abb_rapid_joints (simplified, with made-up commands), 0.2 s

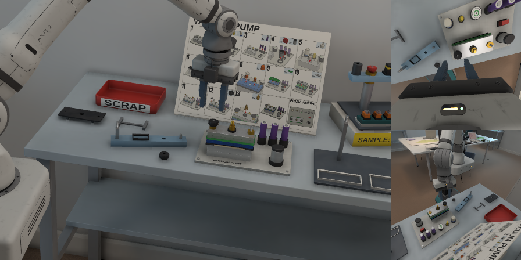R joints 50 39 86 0 55 147, 452 -465 151, 0 -1 -100, -28 -96 1, 40. Torso joints 480. Base. Camera -1063 -479 863, 89 3 -46, 7 -99 7
MoveAbsJ [49.8,39.2,85.8,-0.3,54.8,146.7], v10, fine, tool0;
g_MoveTo 40.1;
Set_torso [479.7];
Set_base [0.0,0.0,0.0];

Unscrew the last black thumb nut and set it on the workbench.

MoveAbsJ [50.1,40.7,84.8,0.0,53.8,154.7], v60, fine, tool0;
